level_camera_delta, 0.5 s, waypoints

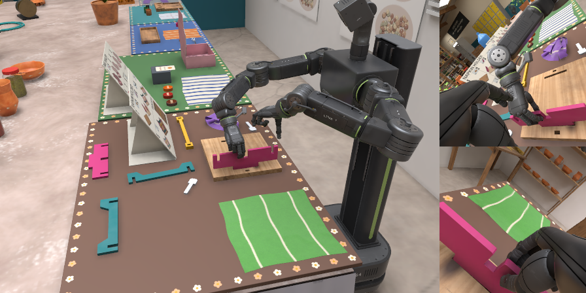R 59 769 1197, 10 99 -2, 30 -5 -95, 5, tips 12 30 105, 19 48 105, 4 47 105, -9 36 47, -18 35 43. L 147 619 1120, -13 98 12, 72 17 -67, 81, tips 13 11 103, 20 -89 104, 5 -90 105, -9 -33 56, -18 -33 50. Base. Camera 851, -1 52 85, 100 2 0

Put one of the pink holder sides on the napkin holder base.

R500514499501501500495t500515495i499494498m500492496r500499500l500500500 L500500500500500500499t499500500i500499500m500500500r500500500l500500500 B500500500
